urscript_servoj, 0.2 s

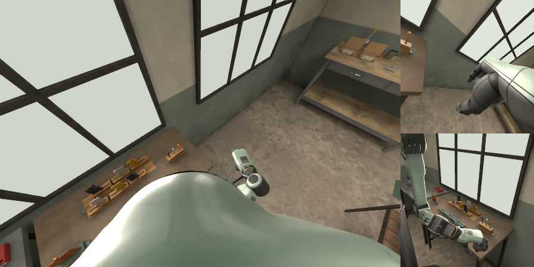R joints 68 -11 124 46 -83 -60, 372 -273 1051, 30 -9 -95, 95 -3 30, 45, tips 19 13 149, 19 100 150, 8 53 90, -13 48 80. Torso joints 826. Base. Camera 100 -14 1795, 55 -11 -83, -19 -98 0
servoj([1.1933, -0.1960, 2.1724, 0.8096, -1.4427, -1.0515])
rq_move(156)
set_thumb([0.019, 0.013, 0.149])
set_index([0.019, 0.100, 0.150])
set_middle([0.008, 0.053, 0.090])
set_ring([-0.013, 0.048, 0.080])
set_torso([0.826])
set_base([0.000, 0.000, 0.0000])

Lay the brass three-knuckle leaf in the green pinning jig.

servoj([1.1995, -0.1983, 2.1762, 0.8134, -1.4463, -1.0550])
rq_move(157)
set_index([0.019, 0.099, 0.150])
set_base([-0.006, 0.000, 0.0077])
